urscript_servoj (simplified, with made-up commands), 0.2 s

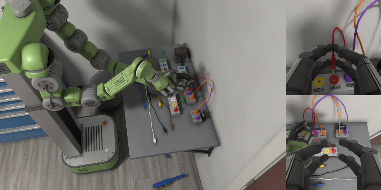R joints 2 -10 78 62 38 -113 126, 634 -212 255, 61 0 -79, 0 -100 0, 21, tips 18 -19 147, 18 19 147, -18 19 147, -18 -19 147. L joints -27 29 6 49 -71 -23 173, 780 -71 105, 98 -13 -17, -14 -99 -3, 0, tips 18 4 147, 18 -5 147, -18 -11 145, -18 11 144. Torso joints 743. Base. Camera 440 -899 1246, 3 56 -82, 99 -14 -6
right: servoj([0.0353, -0.1701, 1.3695, 1.0747, 0.6680, -1.9701, 2.1920])
right: rq_move(212)
right: set_thumb([0.018, -0.019, 0.147])
right: set_index([0.018, 0.019, 0.147])
right: set_middle([-0.018, 0.019, 0.147])
right: set_ring([-0.018, -0.019, 0.147])
left: servoj([-0.4793, 0.5147, 0.1043, 0.8524, -1.2360, -0.4051, 3.0253])
left: rq_move(255)
left: set_thumb([0.018, 0.004, 0.147])
left: set_index([0.018, -0.005, 0.147])
left: set_middle([-0.018, -0.011, 0.145])
left: set_ring([-0.018, 0.011, 0.144])
set_torso([0.743])
set_base([0.000, 0.000, 0.0000])

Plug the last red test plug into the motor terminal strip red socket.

right: set_index([0.018, 0.019, 0.146])
right: set_middle([-0.018, 0.018, 0.147])
right: set_ring([-0.018, -0.018, 0.146])
left: servoj([-0.4782, 0.5400, 0.0391, 0.8951, -1.2225, -0.4014, 3.0273])
left: set_thumb([0.018, -0.020, 0.132])
left: set_index([0.018, 0.030, 0.124])
left: set_middle([-0.018, 0.018, 0.128])
left: set_ring([-0.018, -0.018, 0.128])
set_base([0.000, 0.000, 0.0002])
